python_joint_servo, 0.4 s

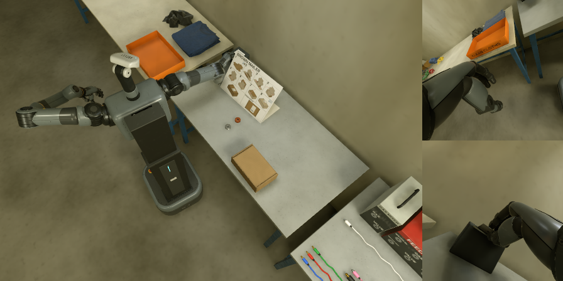R joints 5 79 -65 67 -16 -77 155, 369 -801 887, 17 -83 -53, 11 -52 85, 0, tips 16 40 122, 24 53 123, 6 55 123, -13 53 120. L joints 99 96 -128 120 -56 21 134, 442 199 973, 0 0 -100, -58 82 0, 46, tips 17 -16 124, 26 -78 124, 6 -78 124, -15 -78 121. Torso joints 699. Base. Camera -908 55 2438, 42 -21 -88, -50 -87 -3
right.servo_j([0.090, 1.380, -1.139, 1.166, -0.288, -1.336, 2.701])
right.gripper.move(0.000)
right.move_thumb(0.016, 0.040, 0.122)
right.move_index(0.024, 0.053, 0.123)
right.move_middle(0.006, 0.055, 0.123)
right.move_ring(-0.013, 0.053, 0.120)
left.servo_j([1.734, 1.675, -2.229, 2.100, -0.975, 0.372, 2.343])
left.gripper.move(0.046)
left.move_thumb(0.017, -0.016, 0.124)
left.move_index(0.026, -0.078, 0.124)
left.move_middle(0.006, -0.078, 0.124)
left.move_ring(-0.015, -0.078, 0.121)
torso.move(0.699)
base.move(0.000, 0.000, 0.000)

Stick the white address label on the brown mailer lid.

right.servo_j([0.020, 1.570, -1.066, 1.407, -0.222, -1.393, 2.661])
right.move_thumb(0.018, 0.052, 0.119)
right.move_index(0.024, 0.046, 0.121)
right.move_ring(-0.013, 0.051, 0.119)
left.servo_j([1.734, 1.673, -2.228, 2.099, -0.974, 0.372, 2.344])
left.move_index(0.026, -0.078, 0.125)
